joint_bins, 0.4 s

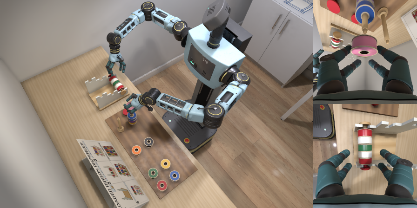R joints 66 86 -73 102 103 -65 9, 470 -377 152, 24 33 -91, 97 0 26, 66, tips 19 -41 131, 19 41 131, -19 41 131, -19 -42 131. L joints 99 21 -102 89 -90 42 102, 560 -75 225, 34 -54 -77, 85 53 0, 50, tips 19 32 131, 19 -35 131, -19 -17 128, -19 17 128. Torso joints 694. Base. Camera 860 524 1333, -33 -40 -86, -81 59 4

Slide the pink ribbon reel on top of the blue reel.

128 128 128 128 128 128 128 152 128 128 128 128 128 128 128 128 128 128 128 128 118 126 122 126 118 118 131 79 128 119 126 128 140 124 128 140 125 128 116 125 128 128 128 128
